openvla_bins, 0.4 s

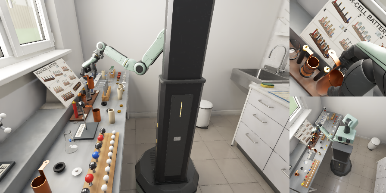R -439 -152 1225, 0 90 44, -96 13 -25, 40, tips 20 27 149, 31 86 150, 8 87 150, -13 51 68. Base. Camera 627, 1 -90 -44

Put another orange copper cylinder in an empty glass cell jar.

93 132 151 128 82 106 57 128 128 128 128 128 128 128 128 128 128 128 128 128 128 128
